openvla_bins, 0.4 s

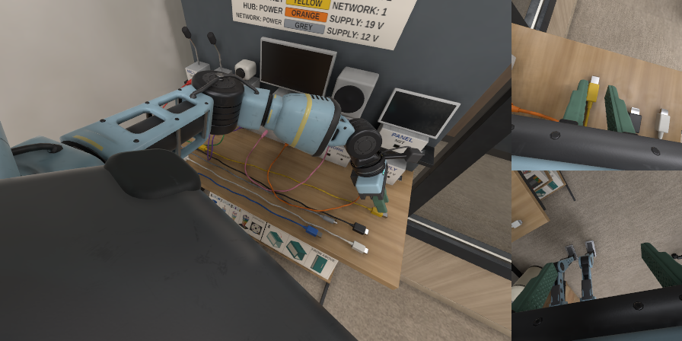R 418 168 131, 0 64 77, 71 54 -45, 110. L 329 85 535, 51 74 43, -48 66 -58, 24. Base. Head 44 50. Camera 515, 0 -64 -77

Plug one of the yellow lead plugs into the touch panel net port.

128 128 128 128 128 128 255 127 132 133 130 128 131 46 128 128 128 128 128
